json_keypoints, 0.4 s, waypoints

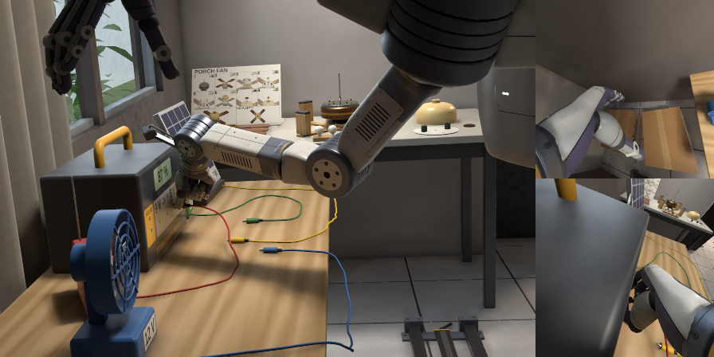R 309 -858 68, 28 -21 -94, -59 -81 0, 1, tips 16 35 107, 18 58 109, 6 45 62, -10 44 55, -23 42 50. L 611 -122 437, 0 0 -100, -100 0 0, 96, tips 15 12 123, 21 -106 124, 4 -106 125, -13 -107 122, -28 -104 102. Base. Camera 815 651 502, -42 -88 -23, -89 45 -7
{"right": {"points": [274.9, -833.7, 180.6, 314.8, -849.7, 68.0, 302.3, -866.9, 68.1], "thumb": [16.5, 35.2, 106.5], "index": [18.2, 57.8, 109.1], "middle": [6.5, 45.1, 62.1], "ring": [-10.0, 43.7, 55.4], "little": [-22.5, 42.1, 50.5]}, "left": {"points": [610.6, -122.0, 557.0, 552.6, -122.1, 437.0, 668.6, -122.0, 436.9], "thumb": [15.0, 12.0, 123.1], "index": [21.1, -105.6, 124.2], "middle": [4.0, -106.2, 125.3], "ring": [-12.6, -106.9, 121.5], "little": [-28.2, -104.4, 102.2]}, "base": [0.0, 0.0, 0.000]}

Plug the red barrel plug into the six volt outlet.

{"right": {"points": [273.7, -832.9, 180.0, 317.7, -844.6, 67.8, 298.3, -871.4, 67.8], "thumb": [16.6, 26.7, 106.9], "index": [17.1, 66.2, 107.9], "middle": [6.5, 44.4, 68.9], "ring": [-9.9, 42.0, 60.1], "little": [-21.5, 40.4, 55.2]}, "left": {"points": [610.3, -122.1, 557.2, 552.3, -122.2, 437.2, 668.3, -122.0, 437.2]}, "base": [0.1, 0.1, 0.001]}
